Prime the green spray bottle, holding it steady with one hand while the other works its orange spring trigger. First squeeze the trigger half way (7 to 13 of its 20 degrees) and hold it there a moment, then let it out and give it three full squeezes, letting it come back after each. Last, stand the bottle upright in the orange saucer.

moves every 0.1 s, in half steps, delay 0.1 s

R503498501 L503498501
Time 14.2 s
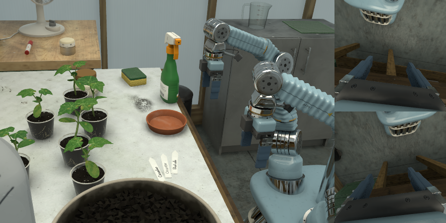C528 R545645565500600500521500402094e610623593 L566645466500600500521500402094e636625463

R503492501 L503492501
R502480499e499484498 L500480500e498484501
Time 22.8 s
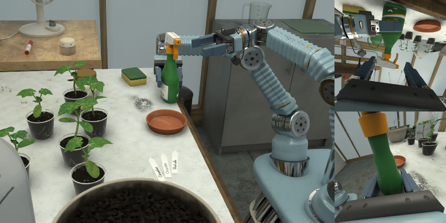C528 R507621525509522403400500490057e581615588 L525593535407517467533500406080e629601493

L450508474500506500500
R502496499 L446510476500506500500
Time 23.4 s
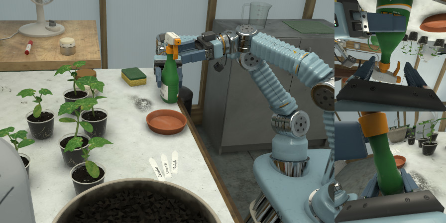C528 R507621525510522403400501490057e581615588 L509597528406518471529500404080e622604492

L476502491
L487500494
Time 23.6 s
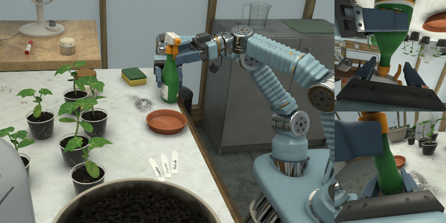C528 R507621525510522403400500490057e581615588 L506597527406517471529500404073e620605492

L495498496500500500500
hold
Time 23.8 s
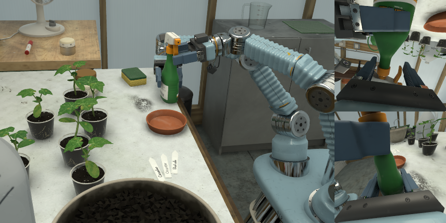C528 R507621525510522403400500490057e581615588 L505598527406517471529500404073e620605492

hold
L503496501500500500493
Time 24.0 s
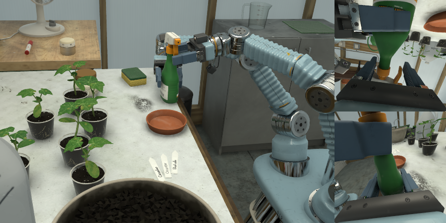C528 R507621525510522403400500490057e581615588 L505598527406517471529500404073e619605493

hold
hold
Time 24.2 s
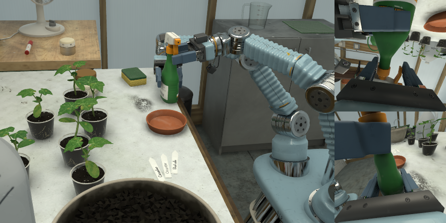C528 R507621525510522403400500490057e581615588 L505598527406518471529500404066e619605493

hold
L502496499500500500489
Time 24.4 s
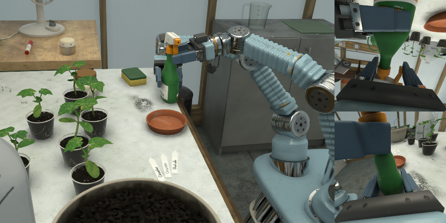C528 R507621525510522403400500490057e581615588 L505597527406518471529500404063e619605493

hold
L502496499
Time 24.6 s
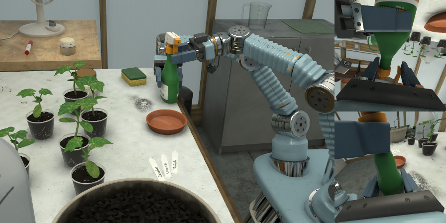C528 R507621525510522403400501490056e581615588 L505598527406518472529500404059e619605493

hold
hold
hold
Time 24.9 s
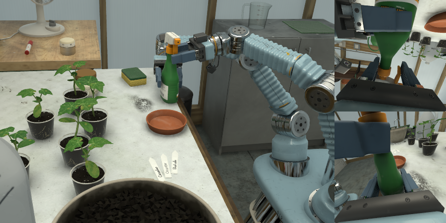C528 R507621525510522403400501490056e581615588 L505597527406518471529500404059e619605493

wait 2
L503496498500500500505
hold
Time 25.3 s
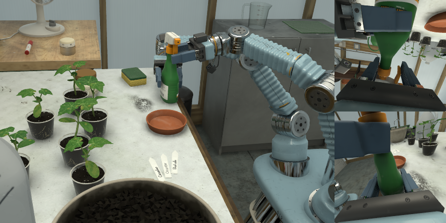C528 R507621525510522403400500490056e581615588 L505598527406518472529501404058e619605493

hold
hold
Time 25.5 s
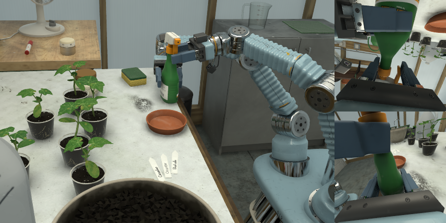C528 R507621525510522403400500490056e581615588 L505598527406518472529501404058e619605493

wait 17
L503496498498500501510
L504496495498500501507
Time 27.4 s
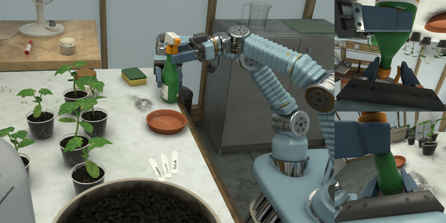C528 R507621525510522403400500490056e581615588 L505597527406518472529500404060e619605493

L504496495500500500509
hold
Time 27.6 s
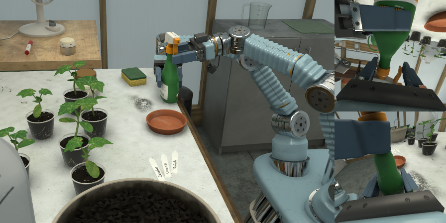C528 R507621525510523403400500490056e581615588 L505597527406518472529500404068e620605492

hold
hold
L502498499500500500490
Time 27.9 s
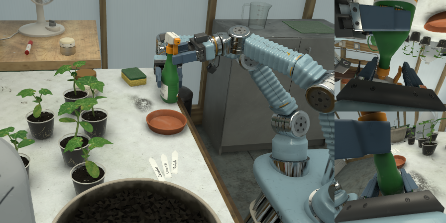C528 R507621525510523403400500490056e581615588 L505597527406518472529500404069e620605492

hold
hold
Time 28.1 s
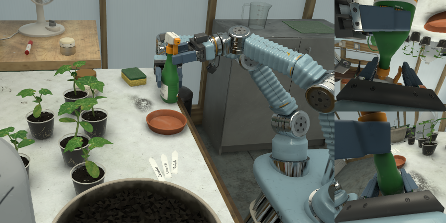C528 R507621525510523403400500490056e581615588 L505598527406518472529501404062e619605493

hold
L503496498498500501490
